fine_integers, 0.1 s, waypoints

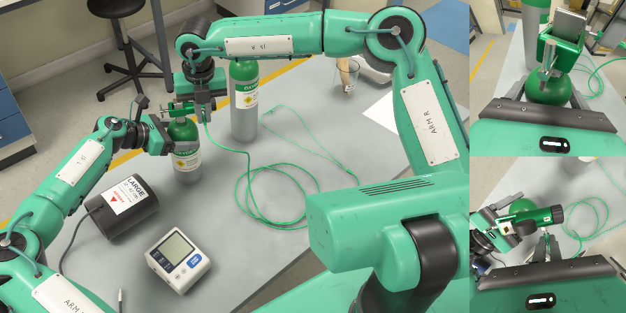R 650 -27 1058, 0 0 -100, -33 -94 0, 9. L 712 -1 959, 0 -90 -44, -100 0 0, 81. Base. Camera -45 258 1744, 59 -31 -74, -48 -87 -2
64952,-2729,105807,30941,-5216,-30,900,71226,-82,95877,15316,-15323,9576,8076,0,0,0

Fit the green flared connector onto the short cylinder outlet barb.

65947,-2885,105815,30923,-5245,114,0,70651,-96,95675,14865,-15795,9549,5966,45,-19,-1
